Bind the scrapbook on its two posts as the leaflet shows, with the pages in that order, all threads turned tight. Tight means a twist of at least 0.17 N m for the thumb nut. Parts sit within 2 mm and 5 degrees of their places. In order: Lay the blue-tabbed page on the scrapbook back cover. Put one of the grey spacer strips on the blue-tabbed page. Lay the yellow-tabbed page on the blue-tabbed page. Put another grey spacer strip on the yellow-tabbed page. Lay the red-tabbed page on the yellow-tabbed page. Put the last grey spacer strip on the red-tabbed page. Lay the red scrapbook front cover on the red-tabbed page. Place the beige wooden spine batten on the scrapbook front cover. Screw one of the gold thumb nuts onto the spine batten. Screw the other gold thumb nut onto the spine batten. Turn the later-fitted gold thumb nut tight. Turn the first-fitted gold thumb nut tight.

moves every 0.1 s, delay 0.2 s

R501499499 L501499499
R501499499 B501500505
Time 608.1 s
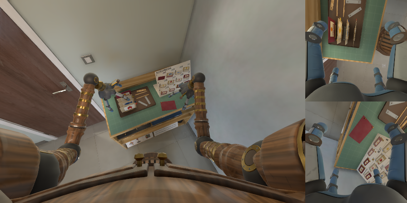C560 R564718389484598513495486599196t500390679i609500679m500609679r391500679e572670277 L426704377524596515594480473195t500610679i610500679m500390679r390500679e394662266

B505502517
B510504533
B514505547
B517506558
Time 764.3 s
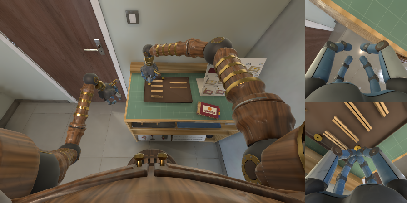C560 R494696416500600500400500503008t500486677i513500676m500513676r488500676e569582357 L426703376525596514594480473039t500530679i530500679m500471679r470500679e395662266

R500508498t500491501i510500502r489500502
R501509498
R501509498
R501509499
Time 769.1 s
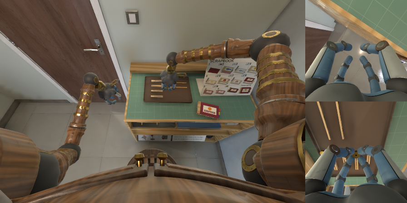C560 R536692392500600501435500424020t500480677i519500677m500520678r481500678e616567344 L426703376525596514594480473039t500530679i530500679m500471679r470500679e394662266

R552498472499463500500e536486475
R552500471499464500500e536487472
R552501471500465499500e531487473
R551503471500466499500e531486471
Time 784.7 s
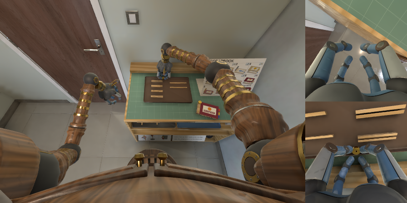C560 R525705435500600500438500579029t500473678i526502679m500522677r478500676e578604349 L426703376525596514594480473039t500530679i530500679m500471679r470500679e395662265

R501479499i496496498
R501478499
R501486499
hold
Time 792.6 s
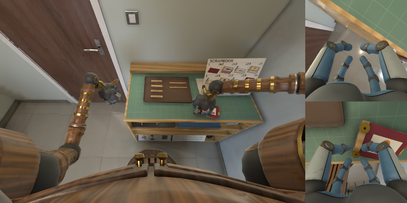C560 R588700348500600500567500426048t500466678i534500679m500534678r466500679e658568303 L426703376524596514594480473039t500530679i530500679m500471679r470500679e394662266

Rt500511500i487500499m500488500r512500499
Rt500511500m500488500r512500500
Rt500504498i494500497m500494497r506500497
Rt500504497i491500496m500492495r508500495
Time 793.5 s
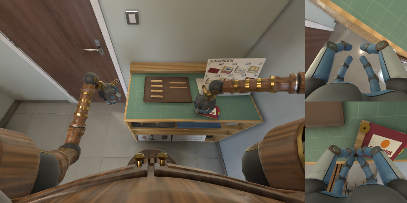C560 R588700348500600500567500426012t500484677i514500676m500515676r483500677e658567303 L426703377524596514594480473039t500530679i530500679m500471679r470500679e394662266

Ri495500498m500495498r507500498
R499502499t500503498i494500497m500494497r508500497
R500503499500503500500i493500497
R500503500500520500500
R500503500500539500500i493501496
R499504500500547500500i493501496r508499496
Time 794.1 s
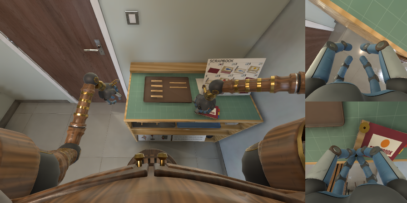C560 R588700348500600500563500422009t500487675i514499677m501515676r484500677e659569301 L426703377524596514594480473039t500530679i530500679m500471679r470500679e394662267

R499504500500548500500m499494497
R500503500500548500500
R499504500500548500500
R499504500501548499500
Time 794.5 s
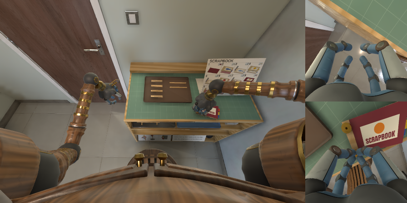C560 R588700348500600499499499400009t500487675i514499676m501515676r484501677e661580293 L426703377524596514594480473039t500530679i530500679m500471679r470500679e394662267

R499504500501548499500
R499504500500549500500
R500504500500549500500r507499496
R500504500501548500500
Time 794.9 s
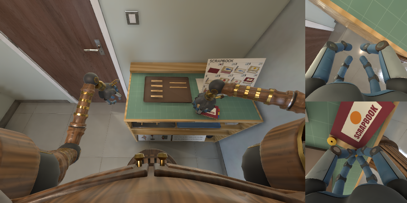C560 R588700348500600499432499426009t500487675i515499676m501515676r485501677e662594284 L426703377524596514594480473039t500530679i530500679m500471679r470500679e394662267

R500504500501548500500
R500504500500548500500
R500504500500548499500
R500504500500548499500
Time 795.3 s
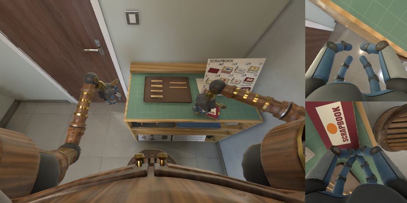C560 R588700348499600500400499490008t500487675i515499676m501515676r485500676e659608275 L426703377524596514594480473039t500530679i530500679m500471679r470500679e394662267

R500504500500549500500
R500504500500549500500
R500504500500548499500
R500504499500548499500
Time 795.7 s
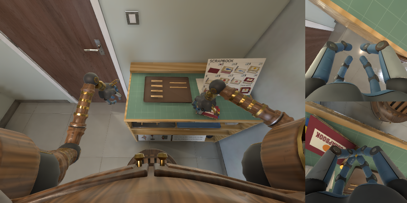C560 R588700348499600500419499559008t500487675i515498676m501514676r485500676e653622267 L426703377524596514594480473039t500530679i530500679m500471679r470500679e394662267

R500504499500548499500
R500504499500548499500
R500504499500548500500e472533487
R500504499500548500500
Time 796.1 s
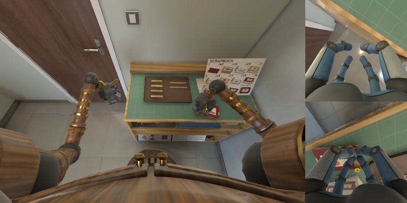C560 R588700349500600500479500598008t500486675i515498676m501514676r485500676e643637260 L426703377524596514594480473039t500530679i530500679m500471679r470500679e394662267

R500504499500548499500
R500504499500549499500
R500504499500549500500
R499504499500548500500
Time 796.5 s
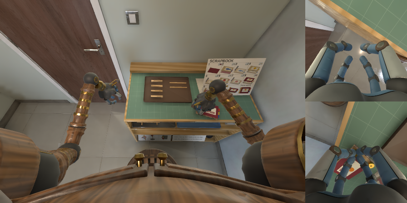C560 R588700349500600500549500587008t500486675i515498676m501514676r484500676e628651255 L426703377524596514594480473039t500530679i530500679m500471679r470500679e394662267

R499504499500548499500e457526495
R499504499500548499500e456524497
R499504499500548500500e460520499
R499504499500548500500e477511500
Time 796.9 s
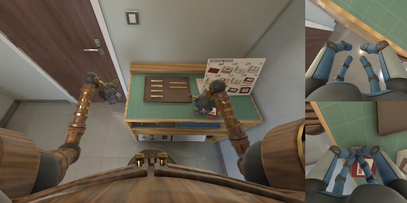C560 R588700349500600500595500532008t500486675i515498676m501514676r484500676e610663252 L426703377524596514594480473039t500530679i530500679m500471679r470500679e394662267

R499504500500545500500e493503501
R499504500500528500500e499500501
R499504500500510500500
hold
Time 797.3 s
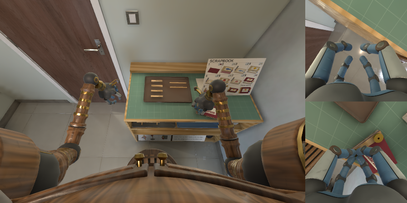C560 R588700348500600500594500466008t500486675i514498676m500514676r484500676e604666252 L426703377525596514594480473039t500530679i530500679m500471679r470500679e394662267

hold
Rt500499500i495502497m500497498r506500497
Rt500494502i502502500m500503500r499500500
Rt500488503i510502502m500511502r491500502
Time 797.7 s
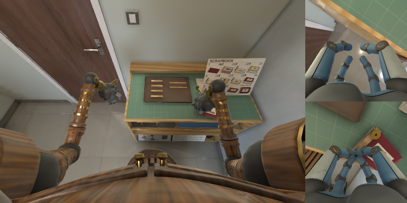C560 R588700349500600500593500463008t500486675i514498676m500514676r484500676e604666252 L426703377525596514594480473039t500530679i530500679m500471679r470500679e394662267

Rt500488503i513502503m500513503r488500503
Rt500492502i514501504m500512503r486499504
Ri507500502m500506502r486499505
R499498499r495500502e504498501
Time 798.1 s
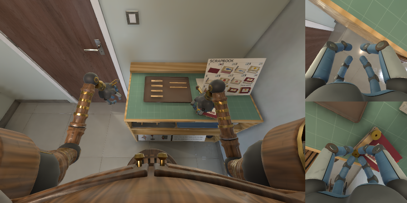C560 R588701348500600499593500463033t500473678i526500679m500526678r475500678e604666252 L426703377524596514594480473039t500530679i530500679m500471679r470500679e394662267

R499494498i500500499r500501500e510495502
R500489498i499500500r502500500e519491505
R500484499r502500499e530485509
R500480500e534481512
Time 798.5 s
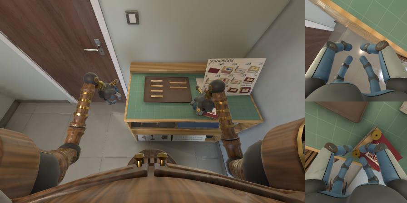C560 R588698348500600500593500463037t500472679i528500679m500528679r471500679e608664253 L426703377524596514594480473039t500530679i530500679m500471679r470500679e394662267

R500477499e533480513
R500482499e525484510
R500491499
hold
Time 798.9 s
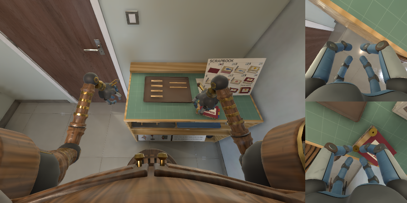C560 R587690348501600500593499463037t500472679i527500679m500528679r472500679e622656257 L426703377524596514594480473039t500530679i530500679m500471679r470500679e394662267

hold
R500500499
hold
hold
R501500499
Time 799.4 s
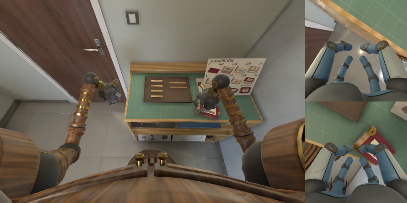C560 R588689348500600500593500463037t500472679i527500679m500528679r472500679e622655257 L426703377524596514594480473039t500530679i530500679m500471679r470500679e394662267

hold
hold
hold
R509502499502492505500t500505500i494500500m500494500r505500500e521486490 L515495496t500498499i498500499m500502499r502500499
R518504498505483510500r509500500e542469480 L532490493499500501500t500494498i492500497m500508497r508500497
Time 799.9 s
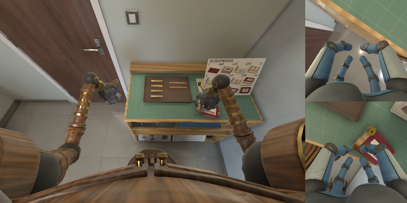C560 R588690348500600500593500463037t500472679i527500679m500528679r472500679e622655257 L426703377524596514594480473039t500530679i530500679m500471679r470500679e394662267

R524505497506479513500t500505500i494500499m500494499r505500500e552458475 L547487490499499502500t500498499i497500499m500503499r502500499
R524505497506476516500t500505500i495500499m500494499r505500500e543461476 L555487489499499502500t500495498i493500497m500507497r507500497
R523505498507475517500t500502499i496500498m500496498r504500498e525475478 L559490489499499502500t500502501i503500502m500497502r497500502
R521504499507475517500t500510495i484500492m500485492r516500492 L559492488498499502500
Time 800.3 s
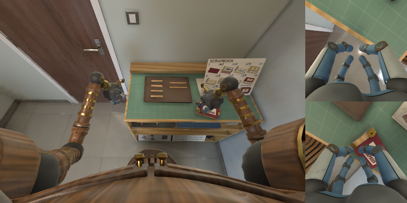C560 R594692348485599504598515488025t500478679i522500679m500522679r479500679e641640248 L441699374523596514595481475031t500526678i525500677m500475677r475500677e400664269

R520504499507475516500t500501499i499500499m500499499r502500499 L558494488498499502500e517500521
R519504500507476516500t500507496i491500495m500491495r509500495 L559494489498499503500e516497524
R519505499507476516500t500512493i485500490m500484490r515500490 L559495488498499503500e518496526
R518505499507475515500t500515491i479500486m500479486r521500486 L559496488498500502500e512491532
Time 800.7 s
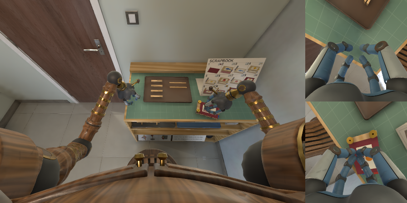C560 R602694348460592503588538527011t500484676i513500675m500514675r487500675e645635243 L467696369518598511596485477035t500528678i527500679m500473679r473500679e407664278

R517505499506476515500t500509495i486501491m500485491r514500491 L557496489499499501500e499482543
R517504500506477514500t500503499i495501497m500494497r505500497 L554496489499499501500e498476548
R517504500506477513500t500496502i504500502m499503502r496500502 L552497489498499502500e514482541
R518505500506478513500t500492505i510500506m499510506r490499506 L553497489498499501500e529489533
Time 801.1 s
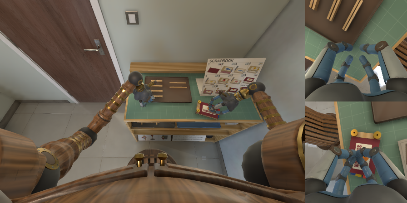C560 R610696348440580492561552560003t500488674i510499673m500511673r491500673e647633250 L493694364513599509597489479035t500528678i527500679m500473679r472500679e409657296

R518505500506479513500t500494503i507500504m499507504r493500504 L554498488499499501500e535491528
R517505499505481511500t500501499i498500499m500498499r502500499 L554498488499499501500e538489526
R512505499503486507500t500501500i500500499m500499500r500501500e504487531 L554498489499499501500e541487525
R505505499502493503500t500506497i493500496m500493496r507500496e505488519 L554498489499499502500e545486524
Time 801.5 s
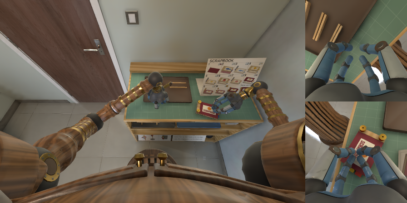C560 R618698347429567477527555579018t500481678i517499678m499518678r483499678e648629264 L517693359509599506598492481035t500528678i527500679m500473679r472500679e424652309

R501505499t500509496i488501494m501487493r512501493e503493509 L555497489499499502500e548484522
R499505498500500499500t500510495i487501493m501486492r514500492 L557497488499499501500e550482519
R499504498t500505497i492500496m500492495r508500496 L559498488499499501500e552480516
R499503499t500494504i508500505m500507505r492500505 L559499488499500501500e555479513
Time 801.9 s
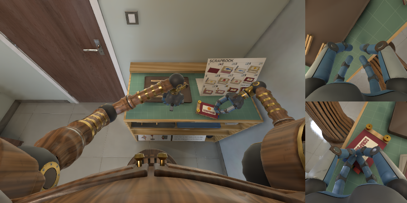C560 R620701347428564472516554583004t500487675i510500674m500511674r489500674e649626268 L542693355504600503598496483035t500528678i527500679m500473679r472500679e445645319

R499502499m500508505r491500505 L558498489499500501500e555477509
L557497489499499500500e555476505
Rm499507503r494501503 L553497491499499500500e552476501
R498501499m499507503r494502503 L543497492e543479499
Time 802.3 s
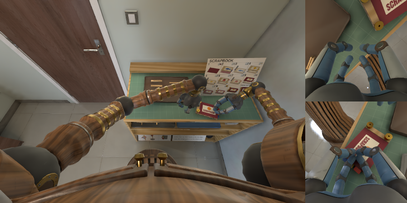C560 R620702347429564472517554583011t500483679i516499678m501513677r486499676e649626268 L568693349500600501599500484035t500528678i527500679m500473679r472500679e470635323

Rm498508503r493502503 L529497495500499499500
Rm498509504r492502504 L513498498
Rm498510504
Rm497510505r491503505
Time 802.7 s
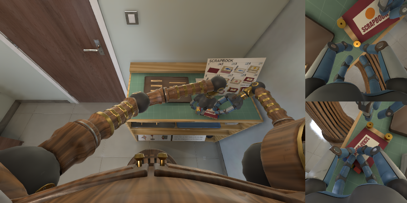C560 R620702347429564472517554583013t500482679i518499679m501514677r486499677e648626269 L585692346499600499599501486035t500528678i527500679m500473679r472500679e483628323

Rm497511505r490503505
Rm497511505r490503505
Rm498512505r489503505
Rm497512505 L498499500
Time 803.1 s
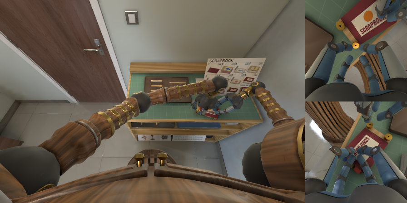C560 R620702347429564472516554583014t500482679i518499679m501515677r485499677e649626269 L585692347500600500599500486035t500528678i527500679m500473679r472500679e483628323

Rm497513505r488503505
Rr487503505 L498499500
Rm497514506
Rm497514506r487503505
Rr486503506
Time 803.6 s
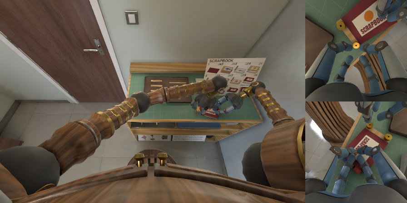C560 R620701347429564472516554583015t500482679i518499679m500516677r484500677e649626269 L585692347500600500599500486035t500528678i527500679m500473679r472500679e483629323

Rm497515506 L500500500
Rm497515506r485503506 L502506501
Rm497516507 L504513503
Rr485503506 L504514503
Rm497517507r484503507 L503512501
L501510499
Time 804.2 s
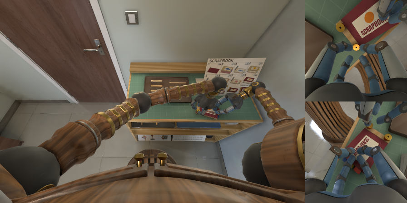C560 R620701347429564472516554583015t500482679i518499679m500516678r484500678e649626269 L586696348500600500599500486035t500528678i527500679m500473679r472500679e485628322

Rr484503507 L499509499
Rm497517507r484503507 L498505500
Rm497518507r483503506
Rr483503506
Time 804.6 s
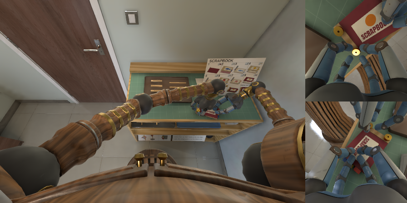C560 R620701348429564472516554583016t500482679i518499679m500517678r483500678e649626269 L587700348500600500599500486035t500528678i527500679m500473679r472500679e486629321

Rm497518507r483504506
L500500499t500499500i497500500m500503500r502500500
Rr483504507 L500500499500501500500t500496500i495500500m500505500r505500500
L499499499500502500500i494500500m500506500
Rm497518507 L499499499501503500500t500496501i494500500m500506500r505500500
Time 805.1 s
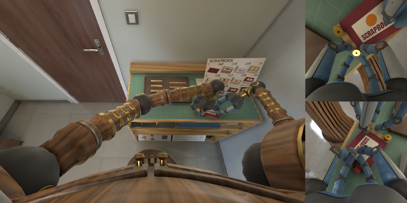C560 R620701348429564472516554583016t500482679i518499679m500517679r482500679e649626269 L587701349500600500599500485034t500527678i526500679m500474679r473500679e486629321

L499499499500503500500t500496501i494500500m500506500r505500500
Rm497519507 L499499499500505500500t500495500i494500500m500506500r505500500
Rr482504506 L500499500500509500500t500494499i494500499m500501499r506500499
L500500499500524500500t500498499i497500499m500504498r502500499e502491507
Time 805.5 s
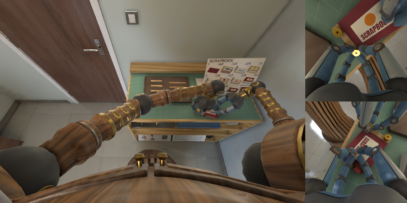C560 R620701348429564472516554583017t500482679i518499679m500518679r482500679e649626269 L587700349500600500598500481022t500522679i520500680m500480680r479500679e486629321

L500500499500541500500t500491495i486500492m501516491r514499492
L499500500500549500500t500483489i473501482m501530482r527499483
L499500499500550500500t500476485i464501474m501537474r536499475e500489508
L499501499500549500500t500482489i473502482m500528482r529498481
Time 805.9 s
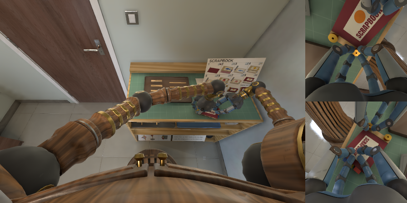C560 R620701348429564472516554583017t500482679i518499679m500518679r482500679e649626269 L587700349500600500580501439017t500519678i517499679m500482679r480501679e485626324

L499502499499549500500t500486491i473500481m500527481r527498482
L499502499499550500500t500485490i472500480m500528480r528498480e502488508
Rm496518506 L499502499500550500500t500484489i471500479m500529479r529498479
Rr483505507 L499502499500550500500i470500478m500530478r530498478
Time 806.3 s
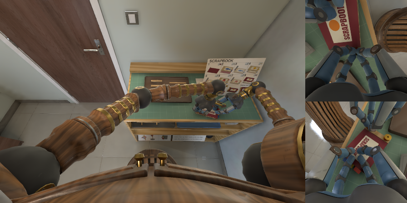C560 R620701348429564472516554583017t500482679i518499679m501519679r481499679e649626269 L587700349500600500516500401006t500513675i513500677m500487677r484502677e485621328

L499502499499549500500e503489506
Rr484505507 L498502500499548500500
Rm495517506 L498502500500548500500
Rr483506506 L498502500500548501500e504490503
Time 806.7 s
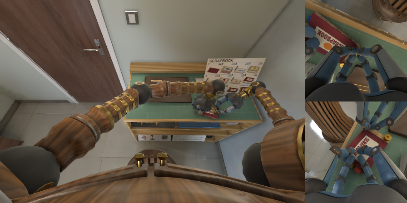C560 R620701348429564472516554583018t500482679i518499679m501519679r481500679e649626269 L587700349501600500443500418006t500513675i513500677m500487677r484502677e484616332

L499502500500547501500
L499502500500547500500e504490504
L498502501500547500500
Rm494516505r484506506 L499502501501547500500
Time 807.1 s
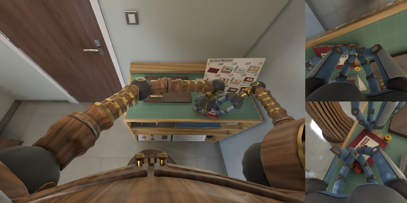C560 R620701348429564472516554583018t500482679i518499679m501519679r482500679e649626270 L587700348500600500403500476006t500513675i513500677m500487677r484502677e485612334

L499502501501547500500e505491502
L499502501500548500500
Rm494515506 L499502501500548500500
L499502501501547500500e505492502
